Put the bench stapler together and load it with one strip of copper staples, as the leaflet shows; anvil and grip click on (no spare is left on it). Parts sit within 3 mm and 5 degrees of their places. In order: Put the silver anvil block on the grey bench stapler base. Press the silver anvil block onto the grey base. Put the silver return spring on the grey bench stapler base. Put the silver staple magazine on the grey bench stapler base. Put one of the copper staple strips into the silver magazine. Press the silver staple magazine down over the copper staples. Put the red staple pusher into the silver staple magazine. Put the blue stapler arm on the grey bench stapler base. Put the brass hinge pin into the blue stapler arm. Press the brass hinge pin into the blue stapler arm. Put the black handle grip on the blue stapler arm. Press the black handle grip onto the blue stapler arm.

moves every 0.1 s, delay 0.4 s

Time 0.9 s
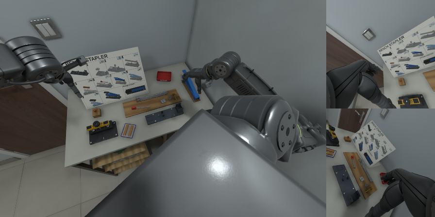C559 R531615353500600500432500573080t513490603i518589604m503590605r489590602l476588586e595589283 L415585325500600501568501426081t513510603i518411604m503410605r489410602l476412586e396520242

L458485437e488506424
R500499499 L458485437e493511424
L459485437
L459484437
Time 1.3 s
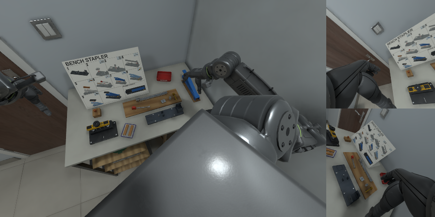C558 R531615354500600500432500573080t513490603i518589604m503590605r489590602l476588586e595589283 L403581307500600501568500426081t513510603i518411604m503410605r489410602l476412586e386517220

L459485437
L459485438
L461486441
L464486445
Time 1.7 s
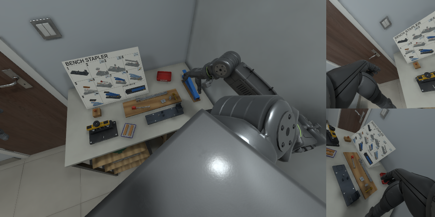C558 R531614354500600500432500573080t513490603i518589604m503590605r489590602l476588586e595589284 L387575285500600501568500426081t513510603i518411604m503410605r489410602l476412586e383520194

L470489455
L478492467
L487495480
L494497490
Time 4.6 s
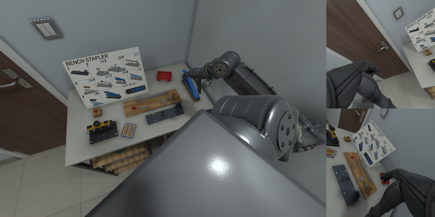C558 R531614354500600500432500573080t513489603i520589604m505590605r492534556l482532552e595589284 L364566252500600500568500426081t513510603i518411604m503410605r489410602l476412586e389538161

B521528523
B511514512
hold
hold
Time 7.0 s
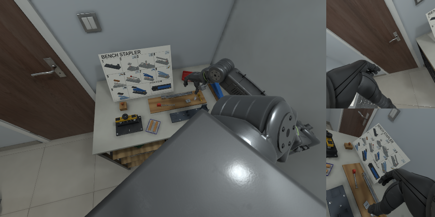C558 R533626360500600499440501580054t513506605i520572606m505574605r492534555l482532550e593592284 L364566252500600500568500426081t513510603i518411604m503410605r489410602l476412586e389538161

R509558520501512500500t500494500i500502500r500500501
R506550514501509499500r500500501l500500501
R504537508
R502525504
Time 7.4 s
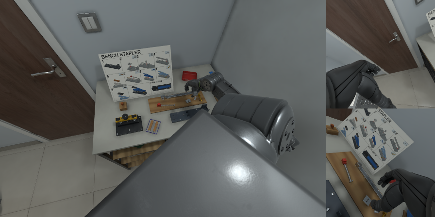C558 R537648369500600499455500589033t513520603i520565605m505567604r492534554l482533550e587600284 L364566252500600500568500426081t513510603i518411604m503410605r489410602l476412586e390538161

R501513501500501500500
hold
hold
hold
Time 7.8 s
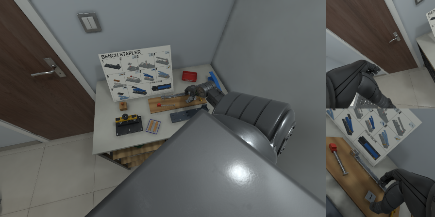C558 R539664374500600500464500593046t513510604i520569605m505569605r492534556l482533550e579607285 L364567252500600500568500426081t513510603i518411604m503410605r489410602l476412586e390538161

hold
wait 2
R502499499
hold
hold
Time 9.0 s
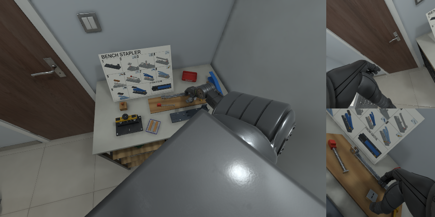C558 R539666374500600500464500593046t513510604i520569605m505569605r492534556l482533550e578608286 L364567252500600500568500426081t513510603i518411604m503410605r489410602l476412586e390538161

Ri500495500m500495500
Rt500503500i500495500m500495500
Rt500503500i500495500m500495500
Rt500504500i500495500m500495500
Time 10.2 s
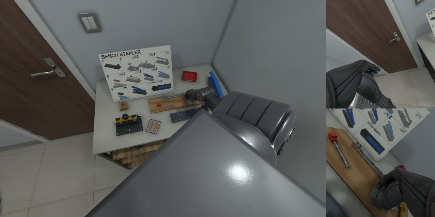C558 R540672374500600500464499593021t513520604i520554605m505554605r492534555l482533550e576609286 L364567252500600500568500426081t513510603i518411604m503410605r489410602l476412586e390538161

R500491499r500500498l500500498
R497483494500501500500m500494498r500500498l500500498
R491474487500502500500
R481472474500504500500r500500498l500500498
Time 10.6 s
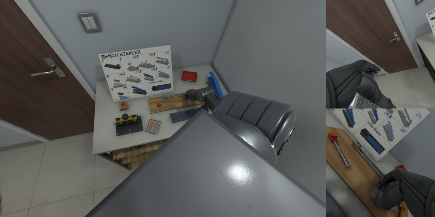C558 R540672374500600500464499593019t513522604i520554605m505554605r492534553l483533548e576609286 L364567252500600500568500426081t513510603i518411604m503410605r489410602l476412586e390538161

R469473460500505500500
R460481449500507500500
R455491443500508500500r500501498l500501498
R457502446500508500500e470515454
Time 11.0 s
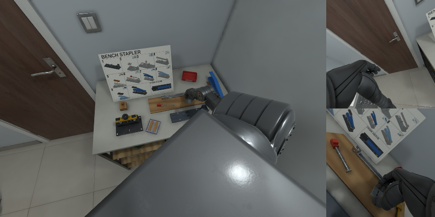C558 R538668372500600500465500594019t513522604i520554605m505554605r492533551l482533546e577609284 L364566252500600500568500426081t513510603i518411604m503410605r489410602l476412586e390538161

R462510453500507501500e480508466
R472515465500505501500e491502480
R483517479r499501500l500501500e499500492
R492514489e502499498
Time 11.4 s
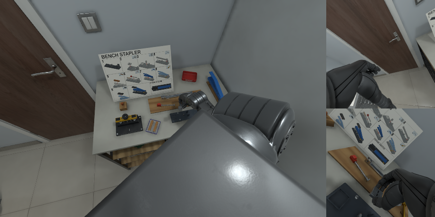C558 R525661355500600501473499596019t513522604i520554605m505554605r492534548l482534544e571613271 L364567252500600500568500426081t513510603i518411604m503410605r489410602l476412586e390538161

R498509495
hold
Rr500501499
hold
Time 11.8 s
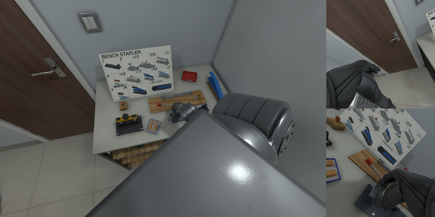C558 R515666345500600501479499598019t513522604i520554605m505554605r492535547l482535543e566615262 L364567252500600500568500426081t513510603i518411604m503410605r489410602l476412586e390538161

hold
R501500500501500501500
R501501500502500503500
R502502500505500505500
R502502500506500507500e507495493
R502502500506500507500e510494496
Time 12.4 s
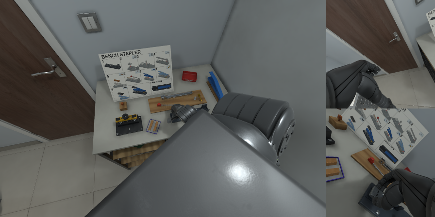C558 R515668344499600501478499598019t513522604i520554605m505554605r491536547l481535543e567615262 L364567252500600500568500426081t513510603i518411604m503410605r489410602l476412586e390538161

R501502500505500505500e510494500
R501503500
R501504500502500502500
R502504500
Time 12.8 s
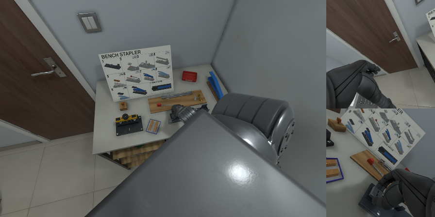C558 R515668344496600504479495598019t513522604i520554605m505554605r491536547l481535543e568614260 L364567252500600500568500426081t513510603i518411604m503410605r489410602l476412586e390538161

R503503499
R504501498500500499500
R503500498499500498500
R502500499497500495500
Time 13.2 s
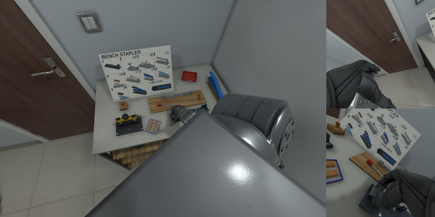C558 R515669344491599509479489597019t513522604i520554605m505554605r491536547l481535543e570613260 L364567252500600500568500426081t513510603i518411604m503410605r489410602l476412586e390538161

R500501501495500493500
R499502501494500491500
R498501501494500491500
hold
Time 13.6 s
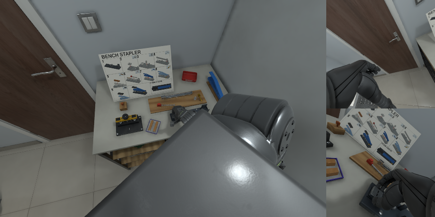C558 R515670344490599510479488597019t513522604i520554605m505554605r491536547l481535543e570613259 L364567252500600500568500426081t513510603i518411604m503410605r489410602l476412586e390538161

hold
hold
R501500500
hold
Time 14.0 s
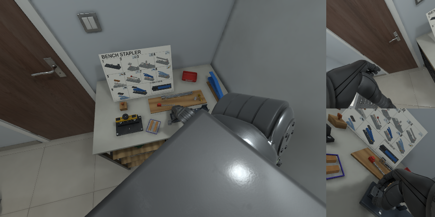C558 R515671344500600504478496598019t513522604i520554605m505554605r491536547l481535543e569614263 L364567252500600500568500426081t513510603i518411604m503410605r489410602l476412586e390538161

hold
R501499500t501506499i500497499m500497499
Rt500501500i500500501m500499500
Rt500499500i500501500m500501500
Rt500499500i500502500m500502500
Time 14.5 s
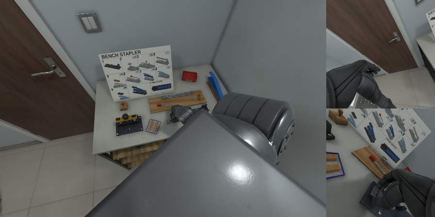C558 R515671344502600502478499598019t513522604i520554605m505554605r491536547l481535543e568615264 L364567252500600500568500426081t513510603i518411604m503410605r489410602l476412586e390538161

R501499499t500498500m500502500
Rt500497500i500503500m500503500
Rt500494500i500507500m500508500r500500502l500499502
Rt500496500r500499503
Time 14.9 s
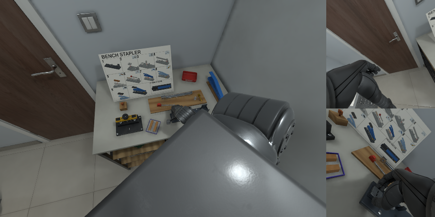C558 R515671344502600502478499598021t513521604i520555606m505555606r491536547l481535543e568615264 L364567252500600500568500426081t513510603i518411604m503410605r489410602l476412586e390538161

R501500500r500498506l501498504
Ri500502500l500500503
R501496500r500500503l500500503
R501491500r500500502l500500502
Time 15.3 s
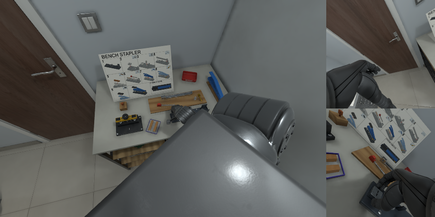C558 R515670344502600502478499598027t513518604i520558606m505558606r491536547l481535543e568615264 L364567252500600500568500426081t513510603i518411604m503410605r489410602l476412586e390538161

R500489507r500500502
R499489516499500501500
R499498520498500502500r500500501l501500501
R499508520r500500501
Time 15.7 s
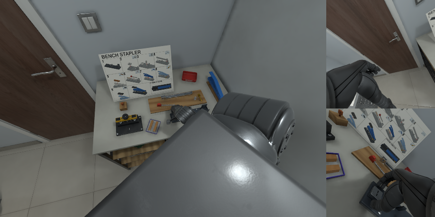C558 R515670344502600502478499598036t513515604i520563606m505564606r491534553l481534547e568615264 L364567252500600500568500426081t513510603i518411604m503410605r489410602l476412586e390538161

R500514513
R500515507l500499501
R501513502t500503500
R501513500
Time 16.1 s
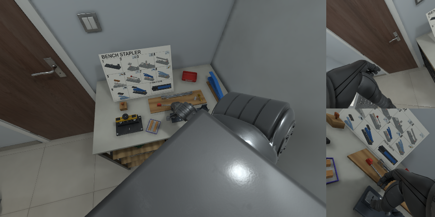C558 R514667348501600501478499598036t513515604i520563606m505564606r491534555l482533549e568615268 L364567252500600500568500426081t513510603i518411604m503410605r489410602l476412586e390538161

Rt500506501
R502512501
Rt501506501
Rt501507500
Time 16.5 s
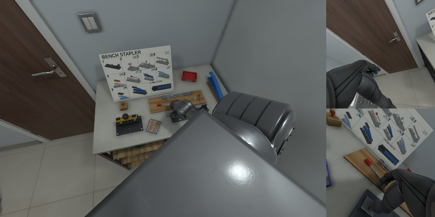C558 R514670352500600500478500598040t512511604i520563606m505564606r491534556l482533550e567616273 L364567252500600500568500426081t513510603i518411604m503410605r489410602l476412586e390538162

R502511500t501508500
R502507500t501509500
R503502498t501509500
R503496494503500501500t501510500
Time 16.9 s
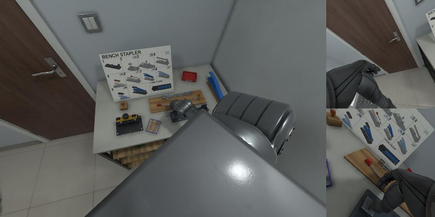C558 R514670353500600499478501598039t512511605i520563606m505564606r491534556l482533550e567616274 L365567252500600500568500426081t513510603i518411604m503410605r489410602l476412586e390538163

R504493488
R504497481504499502500t500507499
R504502479503498502500t500498500
R503508484t500494500
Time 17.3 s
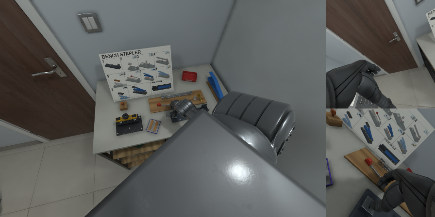C558 R514669352501600498478502598037t513514605i520563606m505564606r491534556l482533550e567616273 L365567252500600500568500426081t513510603i518411604m503410605r489410602l476412586e390538162

R502509491
R501508497
hold
hold
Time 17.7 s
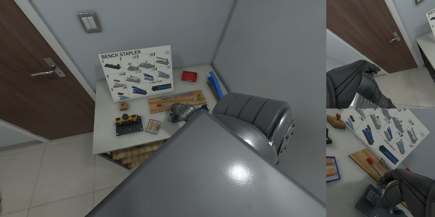C558 R515669346499600502477498597031t513520605i520563606m505564606r491534556l482533550e569615266 L364567252500600500568500426081t513510603i518411604m503410605r489410602l476412586e390538161

hold
hold
Rt500502500i500497500m500497500
Rt500506500i500494500m500494500
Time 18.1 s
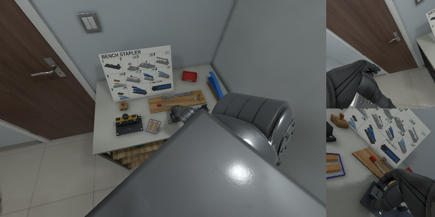C558 R515671344499600502476498597035t513515605i520563606m505564606r491534556l482533550e569614264 L364567252500600500568500426081t513510603i518411604m503410605r489410602l476412586e390538161

Ri500494500
Rt500505500i500494500m500494500
Rt500505500i500494500m500494500
Rt499500500i500494500m500494500
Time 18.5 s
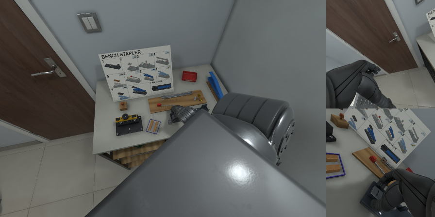C558 R515671344498600502476498597033t513516605i520562606m505563606r491534556l482533550e569614264 L364567252500600500568500426081t513510603i518411604m503410605r489410602l476412586e390538161

Ri500498500m500494500
Rt500505499i499497499m500498499
Rt501507498r500500498l501500498
Ri499497499
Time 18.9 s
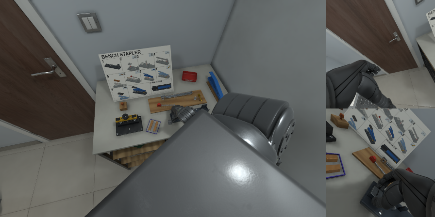C558 R515671344498600502476498597021t513521605i520555606m506555606r491534556l482533550e569614264 L364567252500600500568500426081t513510603i518411604m503410605r489410602l476412586e390538161

Rt500506499m500498499r500500497l501500498
R501499500l500500498
Rr500500498
R501498500
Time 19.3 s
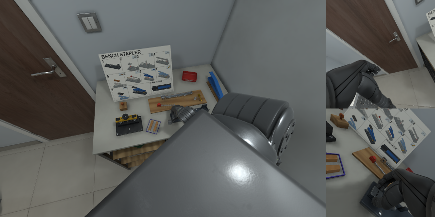C558 R515671344499600502476498597020t513521605i520554606m506554606r491534555l482533549e569614264 L364567252500600500568500426081t513510603i518411604m503410605r489410602l476412586e390538161

hold
R501498500r500501499l500501499
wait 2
R501499500t500503499i500498499m500498499
R501501500t500501500i500499500m500499500
Rt500499500i500501500m500501500
Rt500499500i500502500m500502500
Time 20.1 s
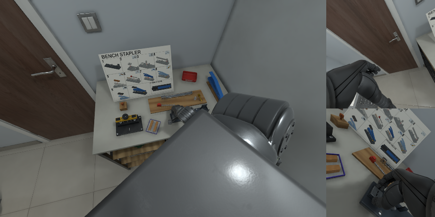C558 R515671344498600502476498597021t513520605i520554606m506554606r492534551l482534546e569614264 L364567252500600500568500426081t513510603i518411604m503410605r489410602l476412586e390538161

Rt500498500i500503500m500503500
Rt500498500i500503500m500504500
Rt500494500i500508500m500508500r500500501l500500501
Rt500496500r500499502l500499502
Rr500499503l501499502
Rl501499502
R501498499r500500502
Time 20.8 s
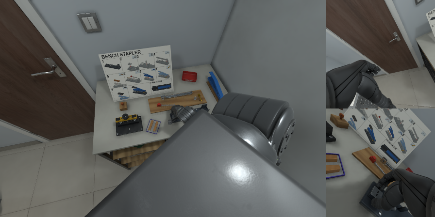C558 R515671345498600502476498597026t513518605i520557606m506557606r492534551l482534546e569614264 L364567252500600500568500426081t513510603i518411604m503410605r489410602l476412586e390538161

R502494500t500501500l500500501
R503487501i500499500l500500501
R509478507500498500500r500500501e516492511
R517472514500495500500e527485520
R531473528500491500500e539475534
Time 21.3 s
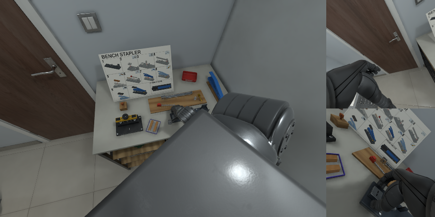C558 R515671345498600502476498597037t513514605i520564606m506564606r492533554l482532549e569614264 L364567252500600500568500426081t513510603i518411604m503410605r489410602l476412586e390538161

R543479539499487499500e547464545
R551486548499485499500e548454553
R554491551499484499500e544446557
R555494552499484500500e536441559
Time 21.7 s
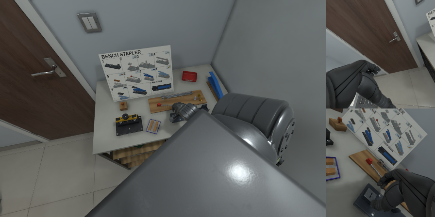C558 R516666346498600502475497597036t513515605i520563606m506564606r492533555l482532550e573612267 L364567252500600500568500426081t513510603i518411604m503410605r489410602l476412586e390538161

R553497551499484500500
R547503545500486500500
R538508537500489499500
R526512524
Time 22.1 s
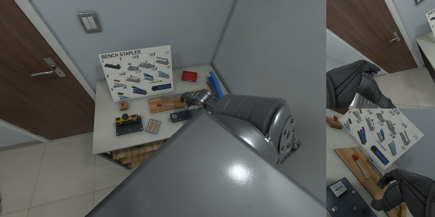C558 R530660358499600501461499592035t513515605i520563606m506564606r492533556l482532550e589598283 L364566252500600500568500426081t513510603i518411604m503410605r489410602l476412586e390538161

R516511514501497499500
R508508505
hold
R501501499
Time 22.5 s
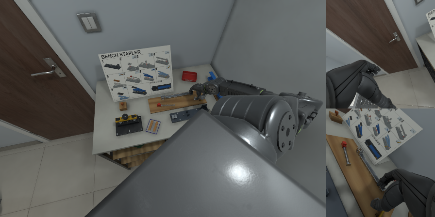C558 R548661375500600499444500583035t513515605i520563606m506564606r492533556l482532550e595580302 L364566252500600500568500426081t513510603i518411604m503410605r489410602l476412586e389538161

hold
hold
hold
hold
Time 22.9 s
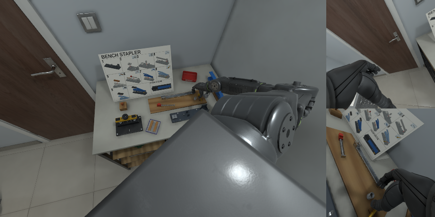C558 R552664379500600500441500581035t513515605i520563606m506564606r492533556l482532550e594578307 L364566252500600500568500426081t513510603i518411604m503410605r489410602l476412586e390538161

R500499498
hold
hold
hold
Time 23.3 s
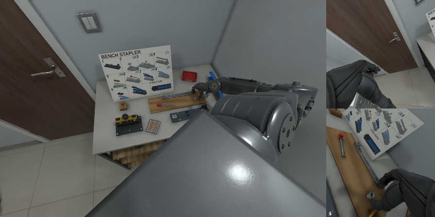C558 R552664379501600500441500581035t513515605i520563606m506564606r492533556l482532550e594578307 L364567252500600500568500426081t513510603i518411604m503410605r489410602l476412586e389538161

R500501499t500501500i500498500m499499500
R500506499t500506500i500494500m499494500
R499513499500500501500i500494500
R499517500t500506500i500493500m500494500
R500518499t500506500i500493500m500494500
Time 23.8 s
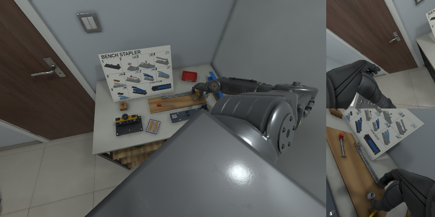C558 R552664379501600500441500581035t513515605i520563606m506564606r492533556l482532550e594578307 L364566252500600500568500426081t513510603i518411604m503410605r489410602l476412586e389538161

R500513499t500505500i500493500m500494500
Rt500505500i500493500m500494500
Rt500506499i500493499m500494499
Rt500506499i500493499m500494499
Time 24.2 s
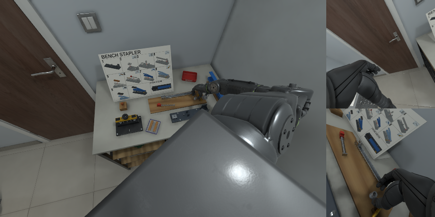C558 R552668379500600500441500581024t513521605i520557606m505558606r492533556l482532550e592581307 L364567252500600500568500426081t513510603i518411604m503410605r489410602l476412586e389538161

Rt500502499i500497499m500499499
Rt500507498i499497499m500498499r500500499
Rt501510497m500497498r500500497l501500498
Rt501509498i499497499
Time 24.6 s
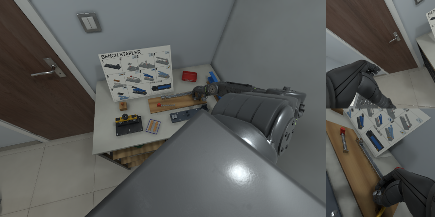C558 R551671379500600500441500581011t513526605i520549606m505552606r492533556l482532550e591583306 L364567252500600500568500426081t513510603i518411604m503410605r489410602l476412586e390538161

Rl501500498
Ri499496498r500500498l500500498
Rm500496499r500500498l500500498
hold
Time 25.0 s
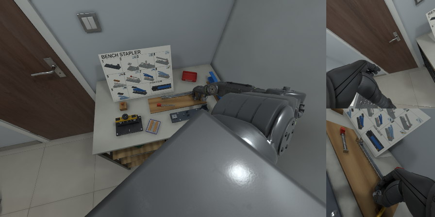C558 R551671379500600500441500581008t513528604i520547606m505550605r492534554l482532549e591583307 L364567252500600500568500426081t513510603i518411604m503410605r489410602l476412586e389538161

R501497499r500500498l500501498
R501493499
R499486496
R495477492500501500500
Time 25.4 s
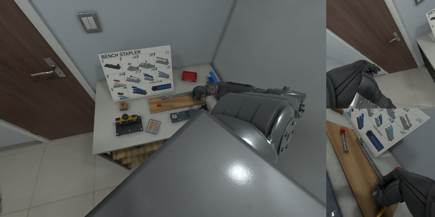C558 R551671379500600500441500581008t513528605i520547605m505550605r492533552l482532547e591583307 L364566252500600500568500426081t513510603i518411604m503410605r489410602l476412586e389538161

R487473481500502500500i499496499m500496498r500501499l500501499
R478474467500504500500
R470476456500505500500
R466478449500507500500
